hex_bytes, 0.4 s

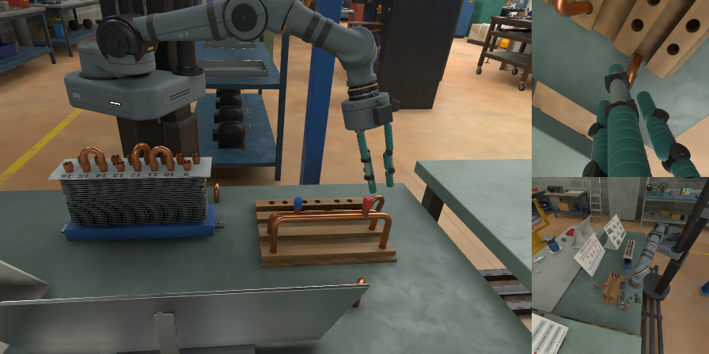R 272 400 694, 27 94 -23, -93 31 18, 36. Base. Camera 483, 2 49 87, 100 -3 0

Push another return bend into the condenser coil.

7D482D8D17C385A7F8B7B800800800
